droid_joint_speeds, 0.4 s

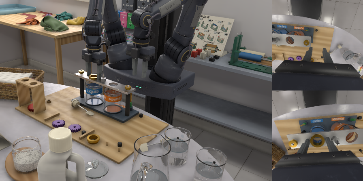R joints -43 30 -19 112 -12 48 34, 380 -62 896, 0 0 -100, 0 100 0, 58. L joints -10 10 2 111 -22 65 22, 381 198 972, 0 0 -100, 1 100 0, 35. Torso joints 462. Base. Camera 1292 821 1385, -75 -52 -41, -59 81 5

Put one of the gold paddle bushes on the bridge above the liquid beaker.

[0.04, -0.26, -0.05, 0.00, -0.06, 0.22, -0.11, 0.47, 0.04, 0.26, -0.01, -0.10, -0.08, -0.24, -0.12, 0.60, 0.000, 0.000, 0.000, 0.000]
